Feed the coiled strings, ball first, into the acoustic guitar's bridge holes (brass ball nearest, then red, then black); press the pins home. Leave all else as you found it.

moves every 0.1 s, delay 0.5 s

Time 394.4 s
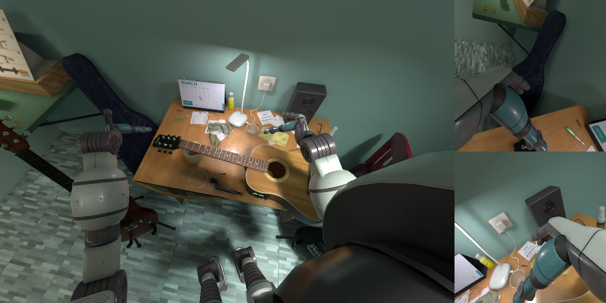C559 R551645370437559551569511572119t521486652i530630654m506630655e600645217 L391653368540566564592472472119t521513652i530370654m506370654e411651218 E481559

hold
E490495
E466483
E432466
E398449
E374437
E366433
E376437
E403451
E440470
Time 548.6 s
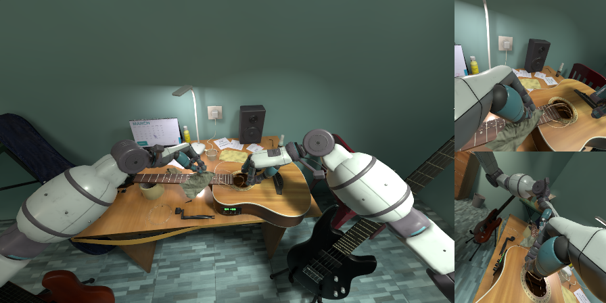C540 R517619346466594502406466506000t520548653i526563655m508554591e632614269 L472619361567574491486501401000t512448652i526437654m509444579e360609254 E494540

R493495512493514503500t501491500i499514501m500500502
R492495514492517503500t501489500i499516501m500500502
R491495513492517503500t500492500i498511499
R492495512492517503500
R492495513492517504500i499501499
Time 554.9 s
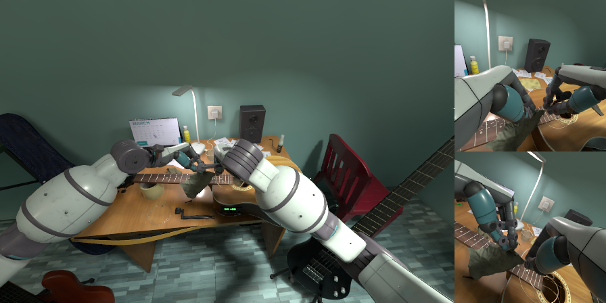C540 R487621360481597515489483598000t521552653i525566655m508554589e592631286 L472619361567574491486501401000t512448652i526437654m509444579e360609254 E494540

R501500501502492501500m500500496 L500500502
R501499501504485502500m500501497 L500500503
R502498501505482502500 L500500503
R502498501505481502500m500502499 L500500503
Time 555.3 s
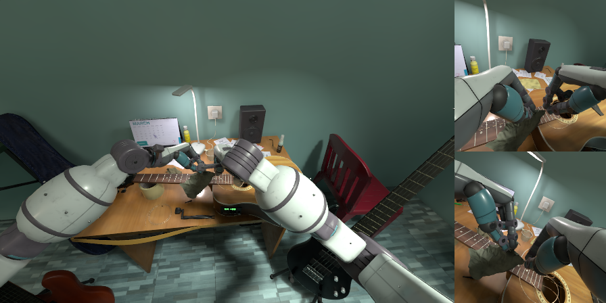C540 R487621360481597515489483598000t521552653i526566655m508554585e592631286 L472619361567574491486501401000t512448652i526437654m509444579e360609254 E494540

R501499501504481503500e529487494 L499500503
R500499501504481503500 L499500503
R501499501505481503500 L499501503
R501498501505481503500 L500501503
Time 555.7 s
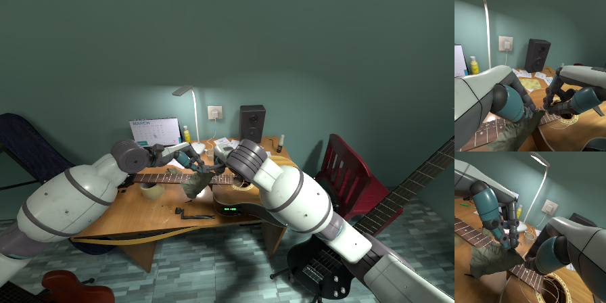C540 R487621360479596516480480596000t521552653i526566655m509554580e597630285 L472619361567574491486501401000t512448652i526437654m509444579e360609254 E494540

R501498501505481503500 L500501503
R500498501504481503500 L500500504
R500499501504481503500 L499501504
R501499502504481503500 L499501503
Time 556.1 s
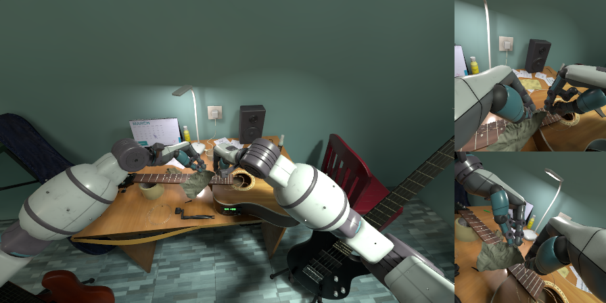C540 R487620361473595515456474586000t521552653i526566655m508556579e607625283 L471619362567574491486501401000t512448652i526437654m509444579e360609255 E494540

R501498502505481503500 L500501503
R501499501505481503500 L500501503
R500498501504481503500 L500501503
R500498502504482503500 L500501503
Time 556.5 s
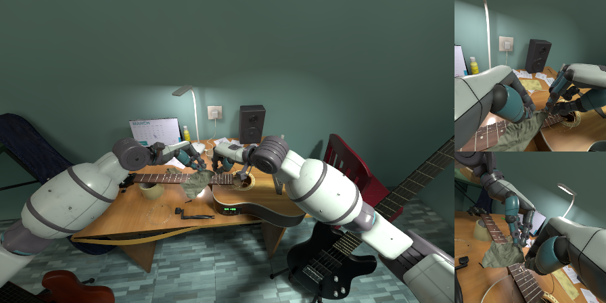C540 R486620361466593514437467570000t521552653i526566655m508556579e616619283 L471619364566574491486501401000t512448652i526437654m509444579e361609256 E494540

R500498502504482502500 L500501504
R500499502504481502500 L500501504
R500499501504481502500e492497511 L500501503
R500499501504481502500 L500500502
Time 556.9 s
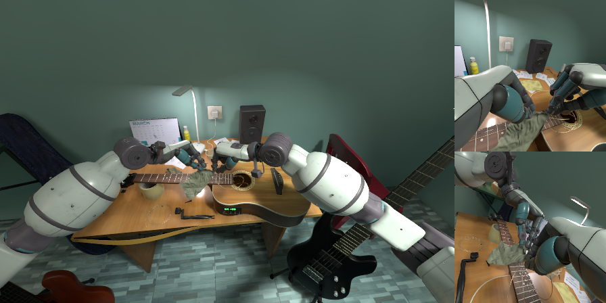C540 R486619361460591511422461549000t521552653i526566655m508556579e621612285 L471620365567574491486501401000t512448652i526437654m509444579e362610256 E494540

R500498501505481502500 L500500502
R499498501504481502500 L500498501
R499499501504482502500 L499498501
R499499502504482502500
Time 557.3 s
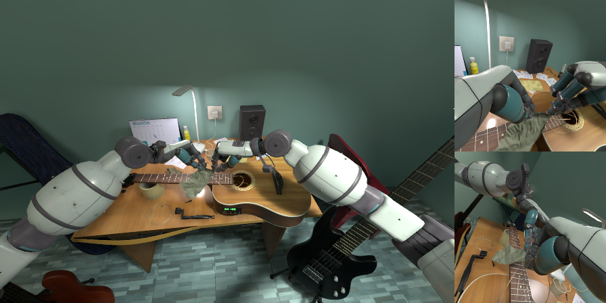C540 R486618361456590506414456525000t521552653i526566655m508556579e621609288 L471620366567574491486501401000t512448652i526437654m509444579e362610257 E494540

R499498501505481502500 L499499501
R499498501504483501500 L498499501
R500499501502490500500 L496498502e497494501
R500500500 L493498503
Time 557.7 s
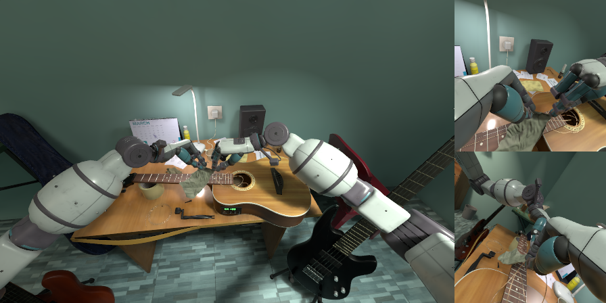C540 R486618361452588501412452502000t521552653i526566655m508556579e616610292 L471620367567574491486501401000t512448652i526438654m509444579e363610258 E494540

L493498504
L493499504
hold
hold
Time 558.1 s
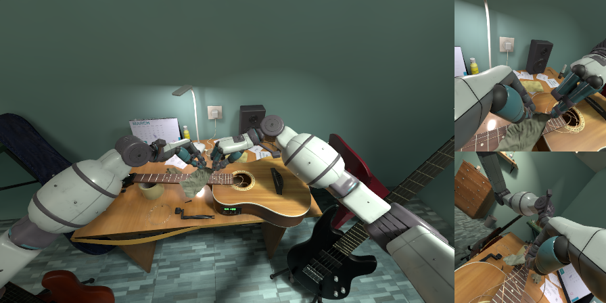C540 R486617361450586493417450474000t521552653i526566655m508556579e608610297 L471619367567574491486501401000t512448652i526437654m509444579e362609258 E494540

hold
hold
hold
hold
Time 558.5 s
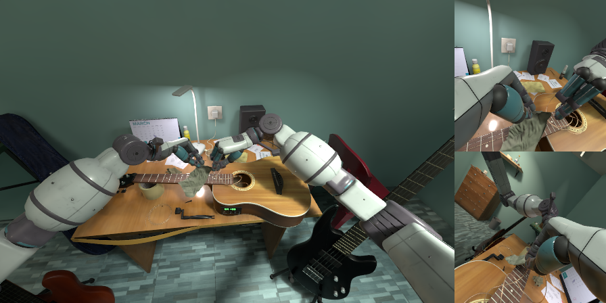C540 R486617361451587492418451472000t521552653i526566655m508556579e607610299 L468619369567574491486501401000t512448652i526437654m509444579e361608258 E494540

hold
Rt502512496i501487496m500500499
Rt501505498i500495498m500501497
Rt501502499i500498499m501500500
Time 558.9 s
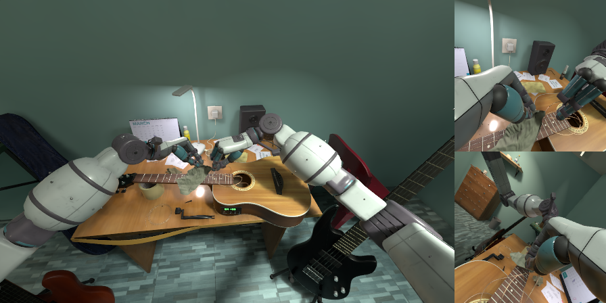C540 R486617361451587492418451472000t520552653i526566655m508556579e607610299 L468619369567574491486501401000t512448652i526437654m509444579e361608258 E494540

Rt501502499m500499504
Rm500498506
Rm500499505
Rm500499503
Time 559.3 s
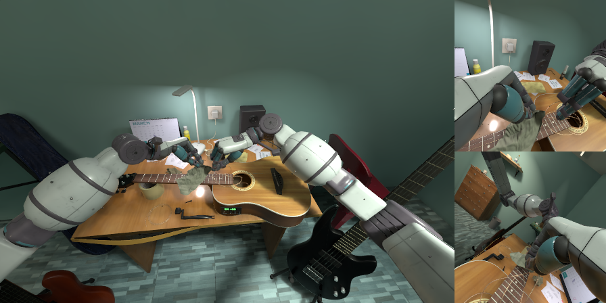C540 R486617361451587492418451472000t520552653i526566655m508556579e607610299 L468619369567574491486501401000t512448652i526437654m509444579e361608258 E494540

R507497500t501502499i501498500m500500502 L502493499
R525489499t501496500i500504501m500500504e519491494 L508477498500500502500
R543481497t501488500i499511501m500500507e531486489 L514461496500500504500
R550478496t501485500i498515500m500500507e534484487 L518453495500501506500
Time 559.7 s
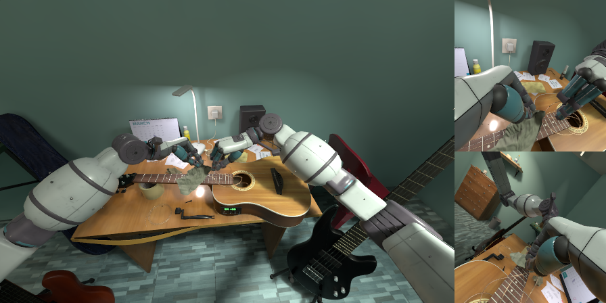C540 R486617361451587492418451472000t520551653i525567655m509556580e607610299 L468619369567574491486501401000t512448652i526437654m509444579e361608258 E494540

R546481496498503500500i498511499m500500506 L518454494501501506500
R538486496495509500500t500494500 L517454495501500505500
R531492495492514499500i499501500 L518457494500500504500
R528495495491516499500 L522460493500500504500
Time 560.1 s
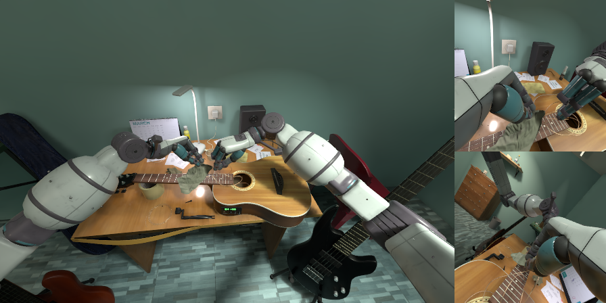C540 R488616361451587492418451472000t520550653i526567655m509555584e610609298 L469617369567574491486501401000t512448652i526437654m509444579e362607259 E494540

R528495495492517500500 L528464490
R528496495492517500500t500501500 L532468489
R527496495492517500500e532483470 L535472487
R526496496491517500500 L537475486500501501500
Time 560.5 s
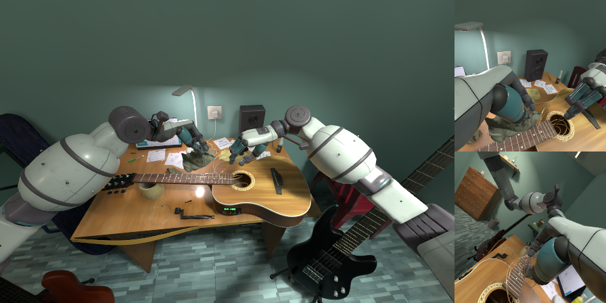C540 R506608360451587493417450475011t521536653i524580655m509554592e623603291 L474599367561579492486501401000t511448652i526437654m509444579e363600270 E494540

R527496495492517500500 L539478486
R527496495492517500500 L540482486e525492526
R527496495492518500500 L541487486e525494524
R527496495492517500500 L540491486
